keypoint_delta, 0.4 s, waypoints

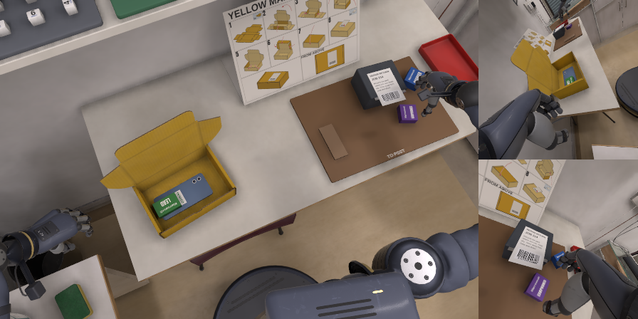R 529 973 553, 0 100 0, 1 0 100, 75, tips 15 2 124, 21 92 126, 4 92 125, -12 92 122, -27 93 108. L -378 917 144, 1 100 0, -67 1 -74, 31, tips 15 -24 124, 21 -70 126, 4 -69 125, -13 -70 122, -28 -72 109. Base. Camera 1945, 0 94 35, 100 0 0

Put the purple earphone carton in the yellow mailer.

R501584500499500496501500505t500499500i500500500m500500500r500499500l500501500 L500500500497500498503500504t500500500i500500500r500500500l500500500 B500500500
